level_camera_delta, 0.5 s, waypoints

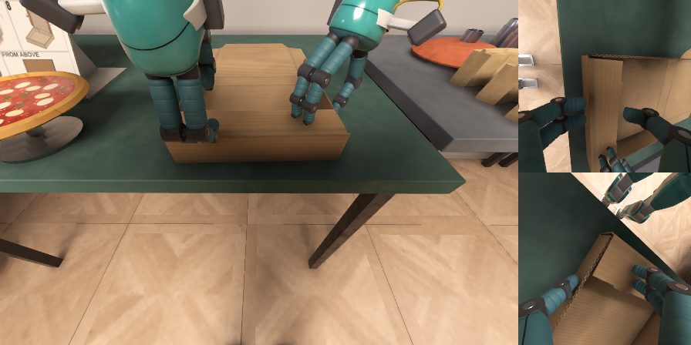R 101 157 266, -25 95 -19, -74 -31 -59, 76, tips 0 -46 146, 12 46 146, -12 48 146. L -67 123 214, 1 91 41, 1 -41 91, 45, tips 0 32 129, 12 -30 130, -12 -30 131. Base. Head 0 50. Camera 216, 0 76 64, 100 0 0

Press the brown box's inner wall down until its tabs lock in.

R500505499501500499485t500502500i500496500m500497500 L500543503504498500501t500500500i500500500m500500500 B500500500
